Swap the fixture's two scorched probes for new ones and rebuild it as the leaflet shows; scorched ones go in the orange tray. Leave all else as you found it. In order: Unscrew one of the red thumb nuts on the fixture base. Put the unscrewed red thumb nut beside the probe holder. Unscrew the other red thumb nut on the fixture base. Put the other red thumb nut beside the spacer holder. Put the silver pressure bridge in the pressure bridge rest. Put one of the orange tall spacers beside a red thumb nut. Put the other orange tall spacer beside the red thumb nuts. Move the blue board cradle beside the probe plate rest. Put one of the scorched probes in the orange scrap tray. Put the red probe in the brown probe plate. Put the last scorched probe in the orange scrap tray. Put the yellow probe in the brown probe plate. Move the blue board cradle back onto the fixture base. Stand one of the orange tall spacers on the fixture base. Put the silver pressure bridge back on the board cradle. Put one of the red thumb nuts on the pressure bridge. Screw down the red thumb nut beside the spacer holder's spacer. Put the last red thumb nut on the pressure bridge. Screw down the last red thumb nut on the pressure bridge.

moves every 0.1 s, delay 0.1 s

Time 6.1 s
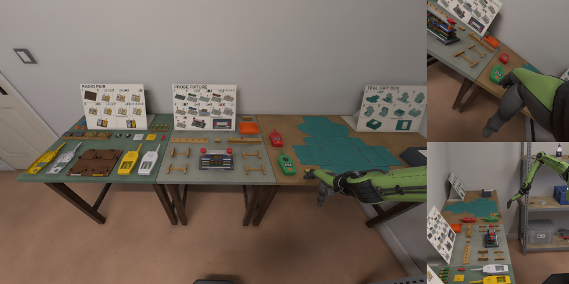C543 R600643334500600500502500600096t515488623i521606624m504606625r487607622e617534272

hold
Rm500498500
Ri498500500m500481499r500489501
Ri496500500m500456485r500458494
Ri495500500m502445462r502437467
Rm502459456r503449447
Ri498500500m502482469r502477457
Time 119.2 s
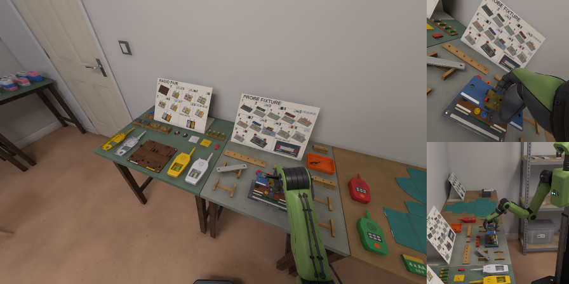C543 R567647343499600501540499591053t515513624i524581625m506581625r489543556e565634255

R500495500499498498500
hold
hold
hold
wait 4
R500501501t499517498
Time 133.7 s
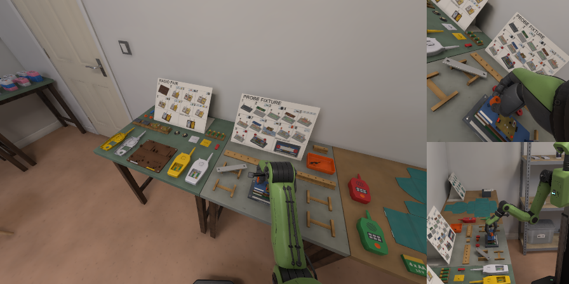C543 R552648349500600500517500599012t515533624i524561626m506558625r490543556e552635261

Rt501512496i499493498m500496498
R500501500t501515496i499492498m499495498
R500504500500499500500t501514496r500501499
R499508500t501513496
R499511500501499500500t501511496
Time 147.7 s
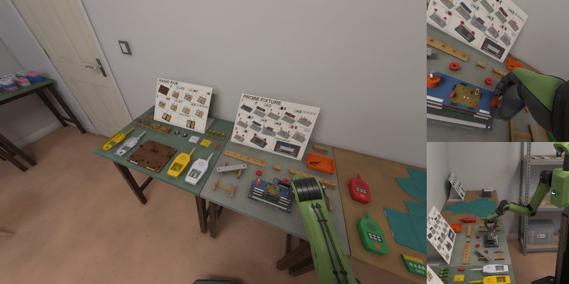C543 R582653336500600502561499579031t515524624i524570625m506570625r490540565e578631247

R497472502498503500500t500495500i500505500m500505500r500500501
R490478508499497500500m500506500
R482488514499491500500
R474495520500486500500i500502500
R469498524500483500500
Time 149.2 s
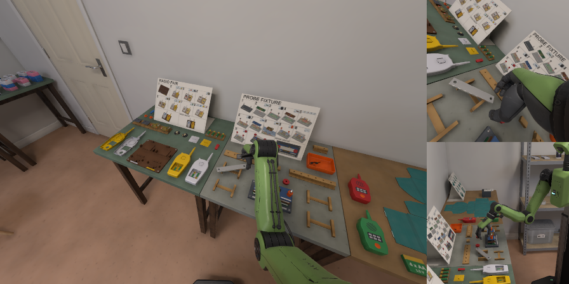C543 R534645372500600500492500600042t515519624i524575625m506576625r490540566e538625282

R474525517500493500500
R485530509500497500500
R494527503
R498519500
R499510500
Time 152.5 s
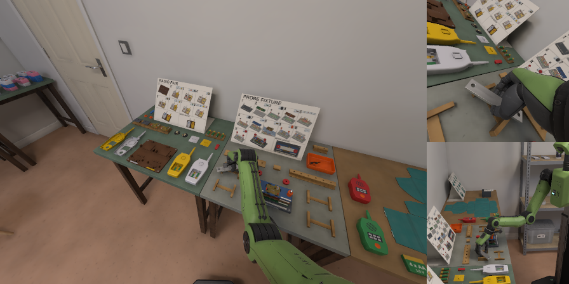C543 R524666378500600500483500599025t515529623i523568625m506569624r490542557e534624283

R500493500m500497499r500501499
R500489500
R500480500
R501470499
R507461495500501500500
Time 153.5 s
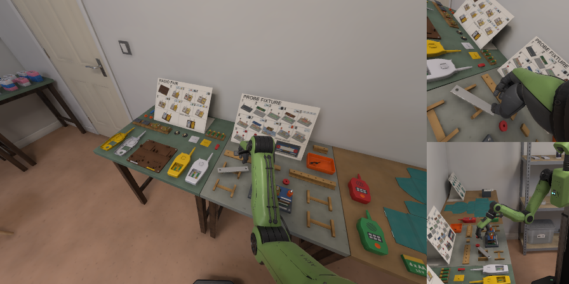C543 R540641369499600500500500600017t515533623i523565625m506566624r490542558e543626280

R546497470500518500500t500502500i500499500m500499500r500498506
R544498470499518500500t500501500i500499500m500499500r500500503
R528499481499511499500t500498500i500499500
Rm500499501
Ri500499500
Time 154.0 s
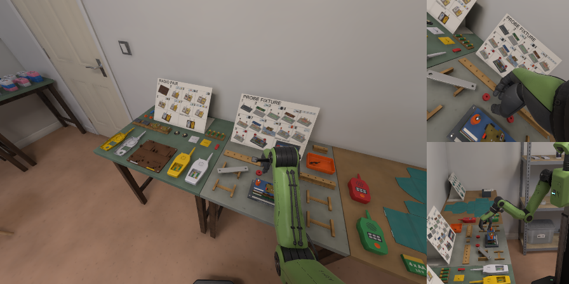C543 R557640358500600500523500597020t515530624i524565625m506565625r490541566e555630272

R499500501500500500500t500497500i500502500m500502500
R496500502500498500500t500490500i500510500m500509499
R492501505500496500500m500509500
R482503512500492500500
R471506518500488500500i500502500
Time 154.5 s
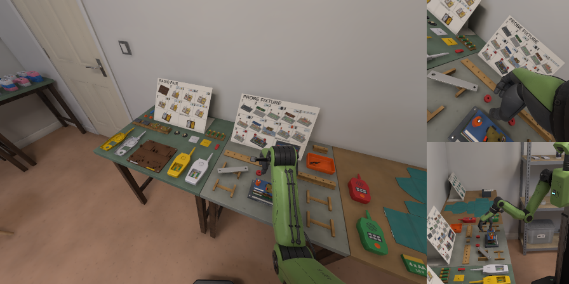C543 R553641360500600500517500599039t515520624i524574625m506574625r490541566e552630274

R463507523500485500500
R459508526500484500500
R461513525500486500500
R467520521500489500500
R477527514501493500500
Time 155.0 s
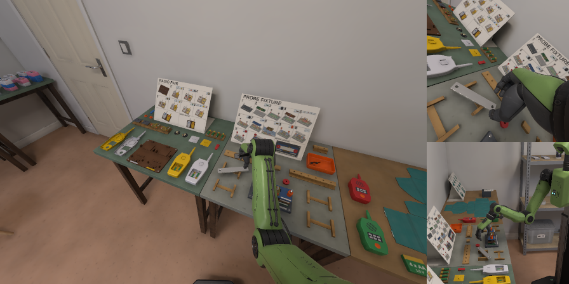C543 R533647373500600499491501600040t515519624i524574625m506574625r490541566e539625281

R486531507501496500500
R494528502
R498520501
R499511500
hold
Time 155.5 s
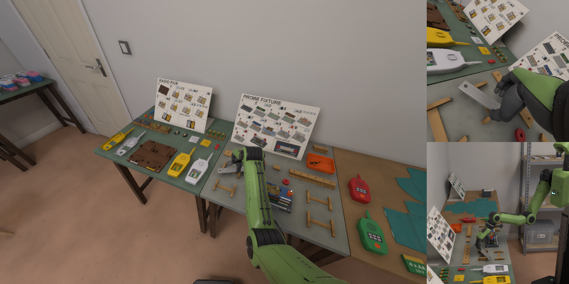C543 R529660375500600500487500599040t515519624i524574625m506574625r490541566e537626280

hold
R500500500
hold
hold
R496502501500499500500
R492505502500498500500
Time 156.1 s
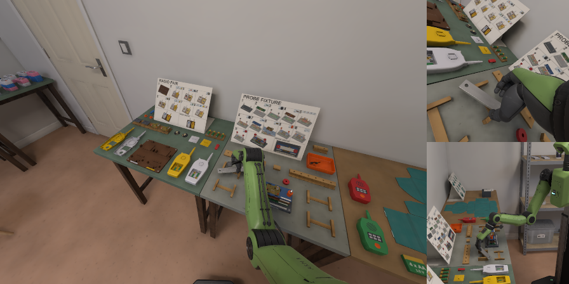C543 R529660375500600500487500599040t515519624i524574625m506574625r490541566e536626280

R490509503500498500500
R492513503500498500500
R496512501
R499508500t500504500i500496500m500495500
R500505500t500510500i500490500
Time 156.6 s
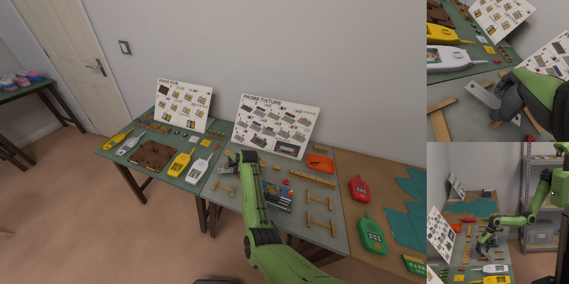C543 R526666376500600500484500599039t515520624i524574625m506573626r490541566e535626280

R500502500t500505500i500493500m500495500
R500501500t500504500i500495500m500494500
Rt500500499i500499500m500499500
Rt501505499i499498499m500498499r500500498
Rt501507498i499497499m500498498r500500497
hold
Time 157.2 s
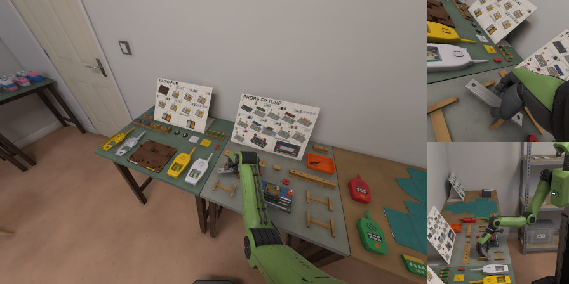C543 R526666376500600500484500599026t515526624i523567625m506567625r490541565e535626280

Rt500507499i500496499r500500497
Rt500506499r500500497
hold
Rm500497500r500500497
hold
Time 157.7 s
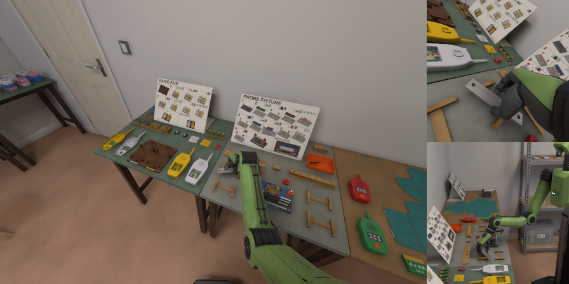C543 R526666376500600500484500599025t515527624i524567625m506566624r490541561e535626280

hold
R500499500t500507499i499495499m500497499r500501497
hold
R500498500
R500497500r500501499
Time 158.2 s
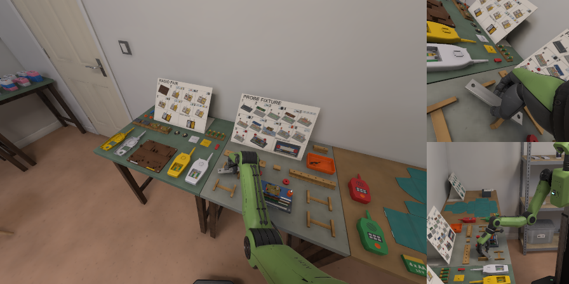C543 R526666376500600500484500599025t515527624i523566625m506566625r490542557e535626280

R500495500
R500493500
R499493500
R499494500
R500496500
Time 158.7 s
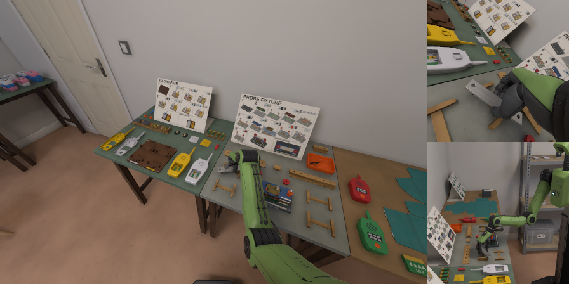C543 R526663376500600500484500599025t514527624i523566625m506566625r490543556e535626280

R500498500
hold
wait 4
R500494500t502508498
R500488500500499500500
R500479500
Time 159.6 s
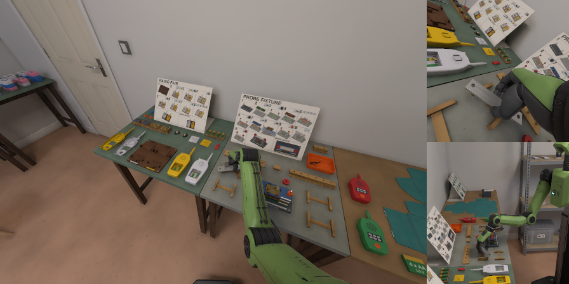C543 R526660376500600500483500599025t515527624i523566625m506566625r490543556e535625281

R501472499
R505468497500501500500
R511468493500503500500
R520473488499506500500
R528480484499509500500
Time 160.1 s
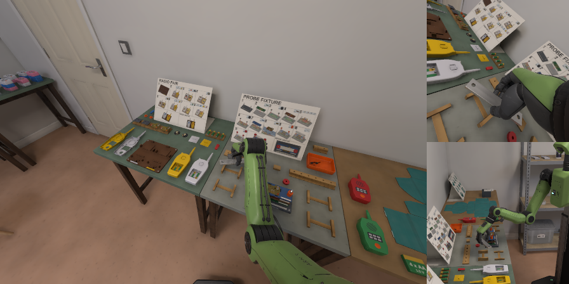C543 R531645373500600500488500599025t515527624i523566625m506566625r490543556e537625282

R532488481500511500500
R535493480500512500500
R536496480500514500500
R536497480500514500500
R535497478499514500500
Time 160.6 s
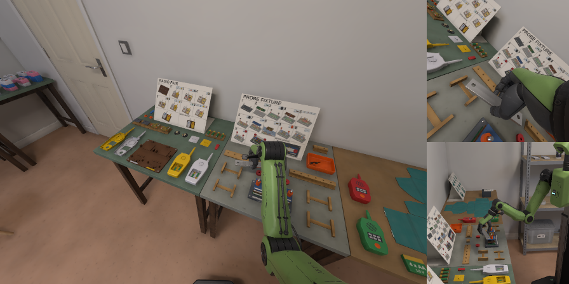C543 R549641362500600501512499599025t515527624i523566625m506566625r490543556e549629275

R534498477499514499500
R531499473499512499500
R526501470499511498500
R520503470499508498500
R515506474499506498500
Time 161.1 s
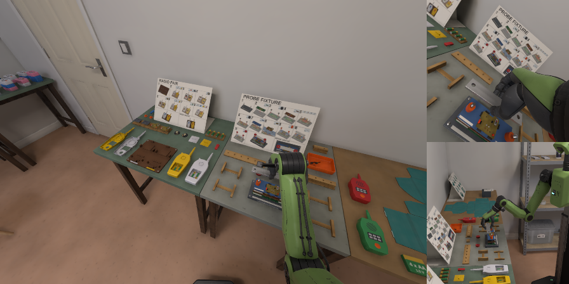C543 R564641348502600499533500594025t515527624i523566625m506566625r490543556e562632263

R509509484
R504511494
R501508499t500507499
hold
hold
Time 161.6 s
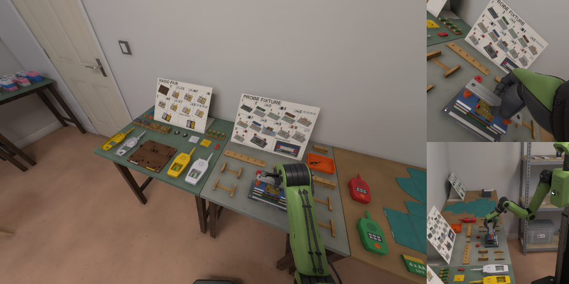C543 R567645343503600499535500594025t515527624i523566625m506566625r490543556e564633258

hold
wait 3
R500500500499501500500
Rt501508498i500496500
R499500500499500500500
R499500499498500500500
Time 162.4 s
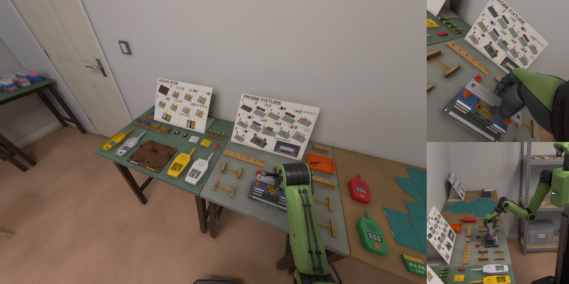C543 R567645343503600498536501593025t515527624i524567626m506566625r490543556e564633258

hold
hold
R500501500
R500502500
R500503500
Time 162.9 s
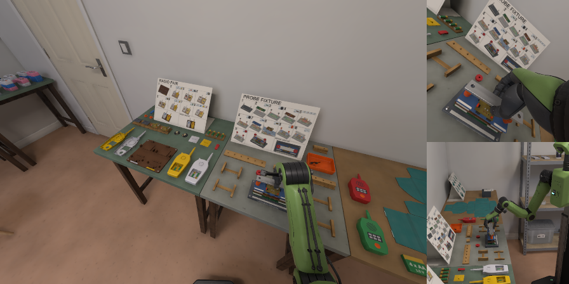C543 R567646343502600496536503593025t515527624i524567626m506566625r490543556e564633259

R500504500
R500503500
R500502500
hold
hold
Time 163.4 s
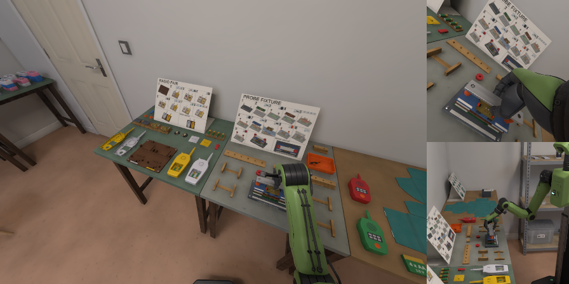C543 R567647343502600496536503593025t515527624i524567626m506566625r490543556e564634258

R499500500
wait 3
R500498500501500500500
R500496500
R500495499501501500500
R500494499
R500495499501500500500
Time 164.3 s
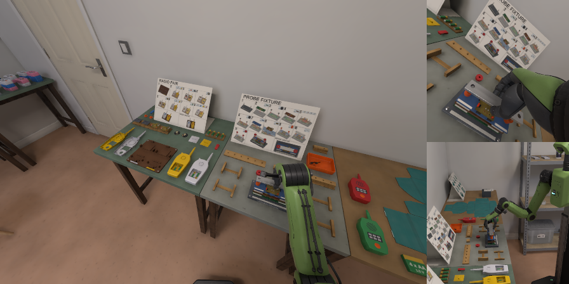C543 R567646343502600498536501593025t515527624i524567626m506566625r490543556e564633258

R500495500
R500497500501500500500
hold
hold
R499500500
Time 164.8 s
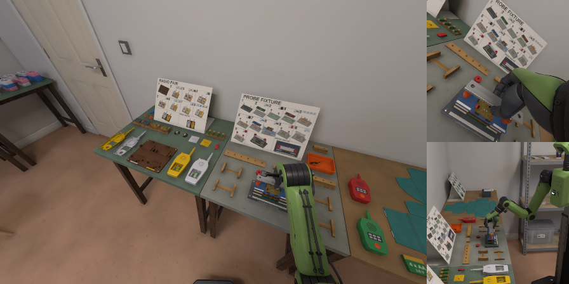C543 R567644343502600499536500593025t515527624i524567626m506566625r490543556e565633258

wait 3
R500501500
R500502500
R500503500
R500504500
R500505499
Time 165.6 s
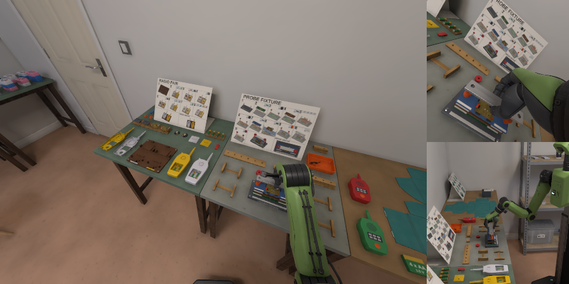C543 R567645343502600499536500593025t515527624i524567626m506566625r490543556e565634257

R500505499
R500504500
R499503500500500500500
hold
hold
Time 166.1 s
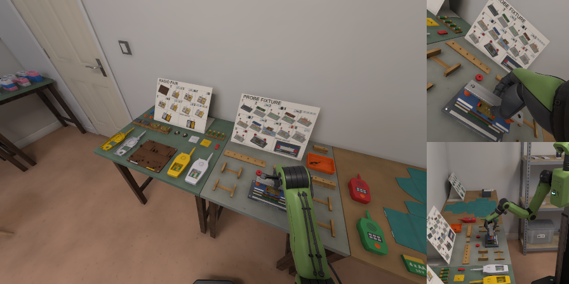C543 R567648343502600499536500593025t515527624i524567626m506566625r490543556e564634256

hold
R500500500t502507498i499495498
R500502501
R500503500
R500504500500500500500
R500504500
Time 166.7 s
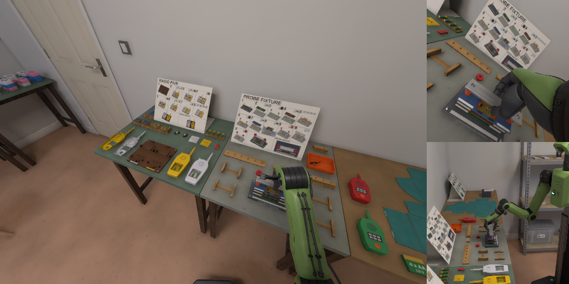C543 R567649343502600499536500593025t515527624i524566625m506566625r490543556e564634255

R500503500
R500503500
R500503500
hold
hold
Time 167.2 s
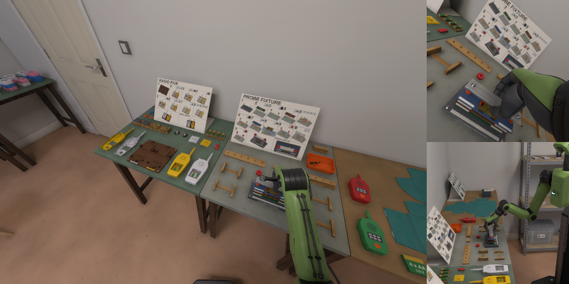C543 R567651343502600499536500593025t515527624i524566625m506566625r490543556e564634255

hold
R500499500
R500498500499499499500t501506499i500497499m500498499
R500500500t500502500i500499500m500499500
R500503500500500500500t500499500i500501500m500501500
Rt500498500i500502500m500502500
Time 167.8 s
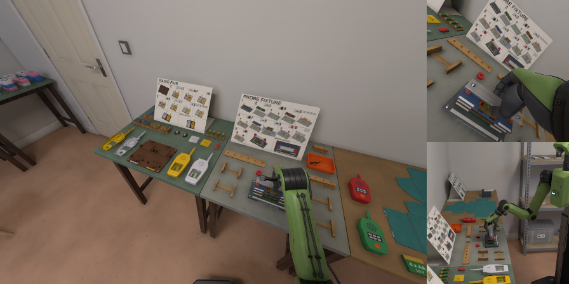C543 R567651343502600498535501594026t515526624i524567625m506566625r490543556e564634255

Rt500497500i500503500m500504500
Rt500496500i500504500m500505500
Rt500495500i500505500m500506500r500499504
Ri500504500r500498506
Rr500498507
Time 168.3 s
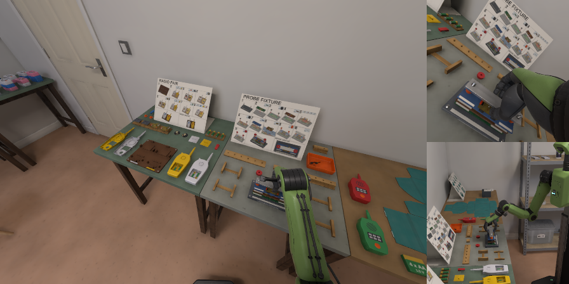C543 R567651343502600498535501594037t515521624i524572625m506573625r490542558e564634255

R500499500r500499505
R500494501500501501500r500500504
R500488502501503501500
R501485502501504501500
R501485502501503501500
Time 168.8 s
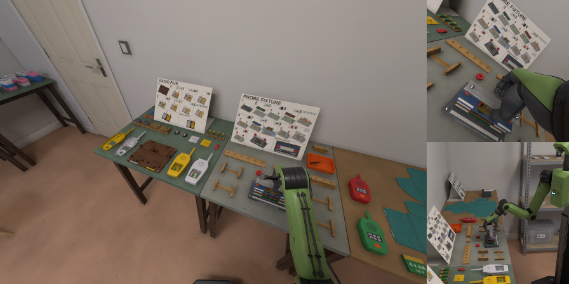C543 R567648343501600499538500593040t515520624i524574625m506574625r490540565e565634257

R500491502501502501500
hold
R500500500
hold
Ri500501500
Rt500496501i499505501m500496498
Rt500487502i497515502m499483488
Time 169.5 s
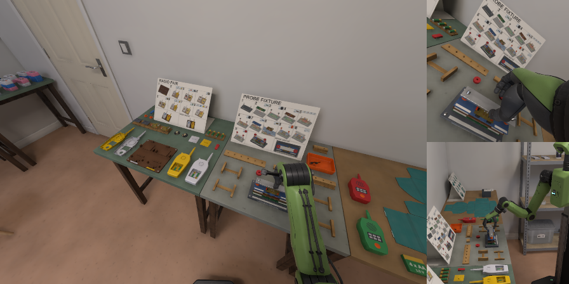C543 R567645344500600500540500591041t515519624i524575626m506573625r490541566e565633258

Rt500477500i495525500m499471468
Rt500474498i494525497m500476459
Rt500480497i494516496m501488465
Rm501498481
Rt500497499m500500492
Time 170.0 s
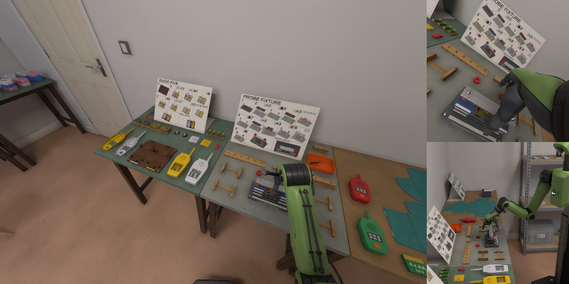C543 R567645344500600500540500592071t515488623i516605624m506544577r490541566e565633258

hold
hold
R499500505500499500500t500512501i500485502
R499500513500498500500t500517501i500481502
R497500525500497500500t500515501i500483501
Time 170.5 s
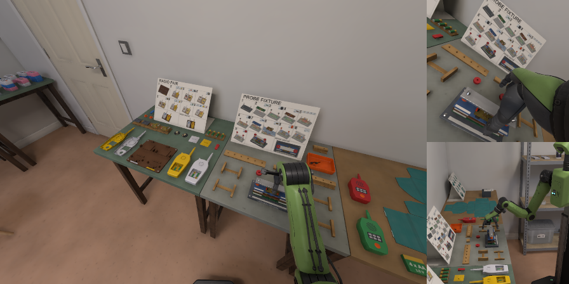C543 R567645347500600500539500592055t515498624i515593625m506544575r490541566e564633260

R496501536500495500500t500513500i500487500
R495503543500494500500t500514500i500489500
R493507545500493500500t500508500i500495500m500500499
R491517539501493500500t500502500i500498500m500499500
R490527530501493500500t500502500i500498500
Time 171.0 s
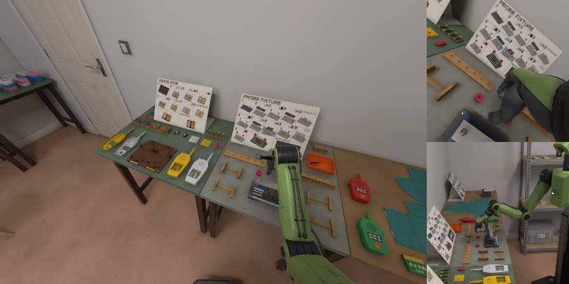C543 R563649368500600499528501596033t515514624i515579625m506544574r490541566e558627276

R491534520501494500500t500503500
R493535512501496500500t500499500i500499500
R496527506501498500500t501508499i501491499m500500499r500500499
R499517502t500502500i500499500m500501500r500500501
R500508500t500508499i500493499m500501499r500500499
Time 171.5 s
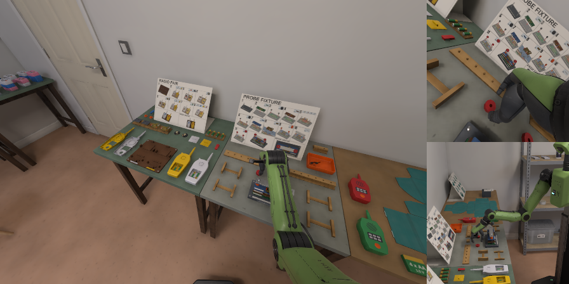C543 R560664374500600500522500598024t516519624i516572625m506543574r490541565e554627278

Rt499498500i499504500m500500501r500500501
hold
hold
hold
hold
R500506499500499500500
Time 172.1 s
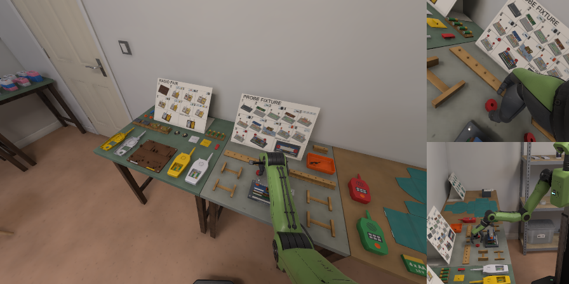C543 R560665374500600500522500598027t515518624i515576625m506543575r490541566e554627278

R499512499
R499513500
R500511500t500504500i500497500
R500507500t500511500i500489500
R500503500t501505500i501496500m500500499r500500499
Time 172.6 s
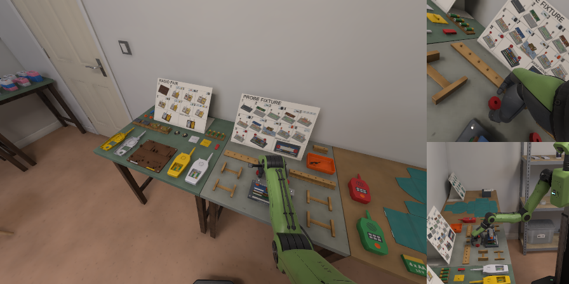C543 R560670374500600500521500598025t515519624i515575625m506543575r490541566e554627277

Rt500501500i500499500r500499500
Rt500502500i500496500
Ri499497500
Ri500496500
Rt500501500i500499500r500501500
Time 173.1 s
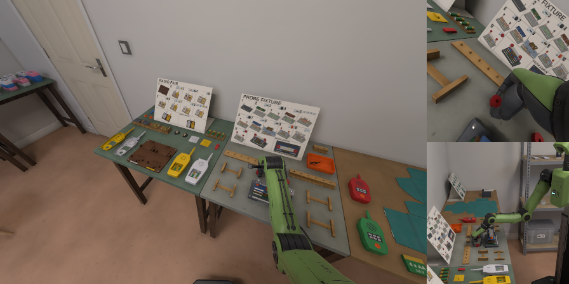C543 R560670374500600500521500598016t515525624i515569625m506543574r490540566e554627277

Rt501507499i501492499m500501499r500501498
Rt501513497i502486496m500500497r500500497
Rt501516496i502483495m500500497r500500497
Ri502485495m500500497r500500497
R500495500t501517495i502484495m500500497r500500497
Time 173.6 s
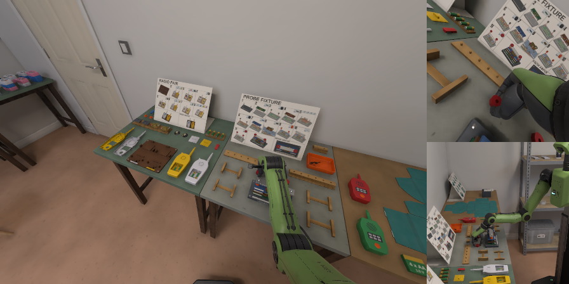C543 R560670374500600500521500598014t515526624i515566625m506543571r490540563e554627277

R500489500m500500497r500500497
R500480500m500500497r500500497
R499471499500501500500
R498462496m500500497r500501497
R497457491
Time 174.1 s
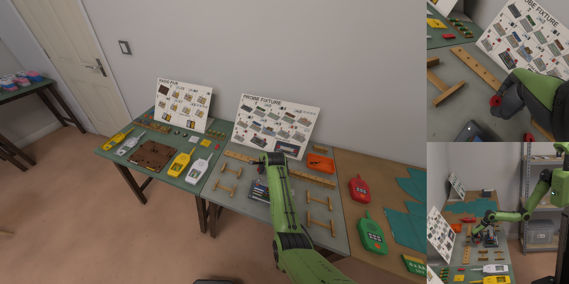C543 R560660374500600500522500597013t515527624i515566625m506543567r490540559e555627278

R494458483
R491463476499499500500m500501498r500501499
R487474468499498500500
R485486463500496500500
R485496464500496500500m500501499r499501499
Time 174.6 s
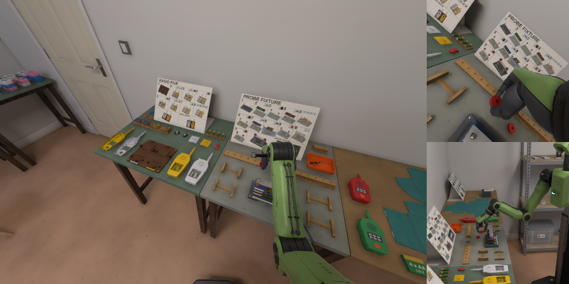C543 R556641362500600501520499598013t515527624i515566625m506544563r490542556e554630272

R487502469499496500500
R491506479499497500500
R495508489499498500500
R497506495
hold
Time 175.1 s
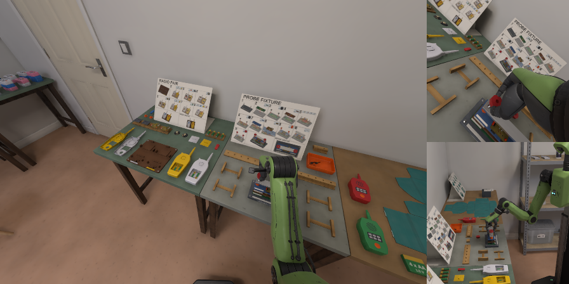C543 R551643350501600500515500599014t515527624i515566625m506545563r489543556e551634264

hold
hold
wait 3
R500501500
R500502501
R500503500
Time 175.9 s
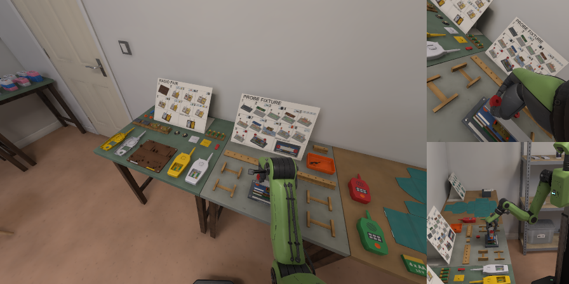C543 R551644349500600500515500599014t515527624i515566625m506545563r489543556e551634264

R500504500501499500500
R500504500
hold
R500501500500500500500
hold
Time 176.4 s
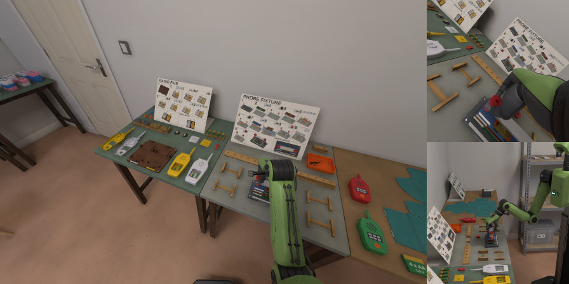C543 R551645350501600501514499599014t515527624i515566625m506545563r489543556e551634262

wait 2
R500501500
R500502500t502513497i502488497
R500503500t500504499i500496499
R500502500t500499500i500501500
Rt500498500i500502500
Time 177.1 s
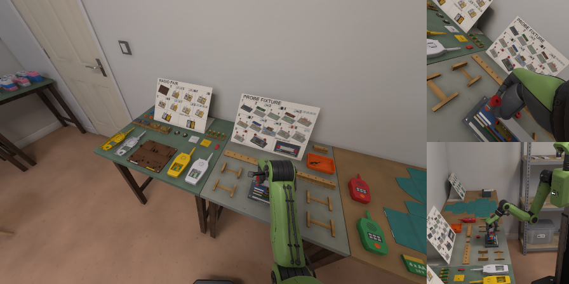C543 R551646349501600501514499599015t515526624i515567625m506545563r489543556e551635262

Rt500497500i500503500
Rt500496500i500504500
Rt500488500i500512500m500499505r500498504
Rt500485500i500515500m500498507r501499505
R501501497500501500500m500499508r501499505
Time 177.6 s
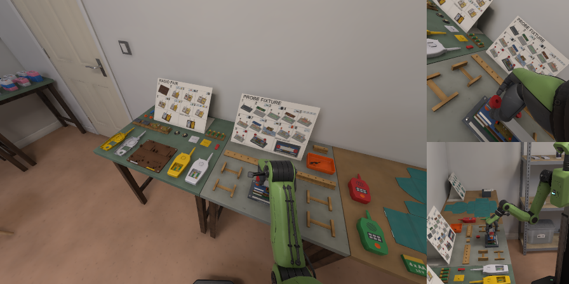C543 R551646349501600501514499599032t515515624i515579625m506544567r489541559e551635262

R505502491499503501500i500506500m500500506r500499506
R508502482499505501500m500500505r500499505
R509502473500506501500r500499504
R502501471500502500500
R490500474500496500500
